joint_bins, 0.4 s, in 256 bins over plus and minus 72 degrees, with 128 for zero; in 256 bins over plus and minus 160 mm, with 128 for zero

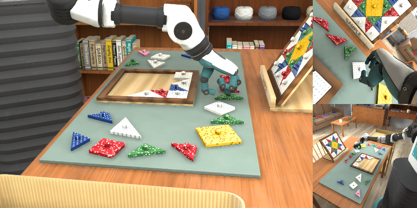R joints 14 51 62 56 -48 -10, 445 -638 49, 0 1 -100, 97 -24 0, 11, tips 17 28 107, 18 65 107, 7 43 74, -10 40 66, -21 39 60. Torso joints 361. Base. Camera -15 -1432 414, 31 87 -39, 94 -34 -3

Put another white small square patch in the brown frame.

129 127 127 127 128 129 29 128 128 128 128 128 128 128 128 128 128 128 128 128 128 128 128 128 128 128
